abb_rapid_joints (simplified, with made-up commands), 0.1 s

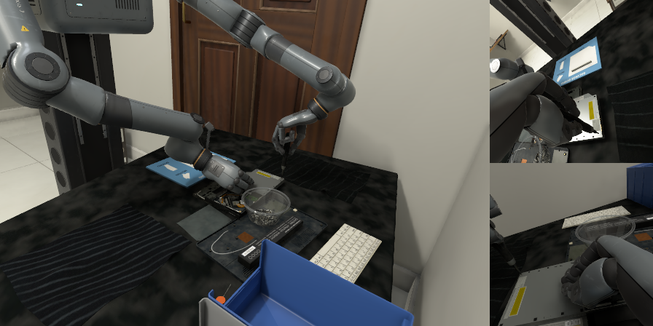R joints 35 12 -80 74 150 43 -27, 473 162 533, 25 74 -63, 95 -32 1, 0, tips 17 38 122, 24 50 125, 6 44 71, -13 40 63. L joints 47 38 -50 55 92 -103 -138, 525 279 620, -2 -8 -100, 91 41 -5, 7, tips 17 -34 123, 24 -57 124, 6 -59 124, -14 -43 56. Torso joints 526. Base. Camera 883 -468 960, -50 74 -44, 81 59 7
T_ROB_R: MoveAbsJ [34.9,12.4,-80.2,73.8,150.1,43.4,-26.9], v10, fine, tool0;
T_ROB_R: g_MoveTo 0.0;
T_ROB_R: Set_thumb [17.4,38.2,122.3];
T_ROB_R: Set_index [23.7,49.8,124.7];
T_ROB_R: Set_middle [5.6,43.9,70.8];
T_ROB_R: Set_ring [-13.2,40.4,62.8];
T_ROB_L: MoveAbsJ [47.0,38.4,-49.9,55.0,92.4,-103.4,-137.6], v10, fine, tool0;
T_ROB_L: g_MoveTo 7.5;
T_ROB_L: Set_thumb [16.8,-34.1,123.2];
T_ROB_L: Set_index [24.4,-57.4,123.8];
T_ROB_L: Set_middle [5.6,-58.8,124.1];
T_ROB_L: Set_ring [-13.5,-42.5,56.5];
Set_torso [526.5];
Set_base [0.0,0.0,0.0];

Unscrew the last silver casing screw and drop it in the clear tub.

T_ROB_R: MoveAbsJ [34.9,12.2,-80.3,73.3,150.0,43.4,-26.9], v20, fine, tool0;
T_ROB_R: Set_thumb [15.8,39.4,122.1];
T_ROB_R: Set_index [23.7,52.4,124.5];
T_ROB_R: Set_middle [5.6,43.9,71.5];
T_ROB_R: Set_ring [-13.2,40.4,63.1];
T_ROB_L: MoveAbsJ [47.0,38.6,-49.7,55.5,92.5,-103.6,-137.3], v20, fine, tool0;
T_ROB_L: g_MoveTo 0.0;
T_ROB_L: Set_thumb [21.8,-69.2,106.1];
T_ROB_L: Set_index [23.5,-38.8,115.5];
T_ROB_L: Set_middle [5.6,-39.1,113.2];
T_ROB_L: Set_ring [-13.4,-42.4,56.6];
Set_base [0.0,0.1,0.0];
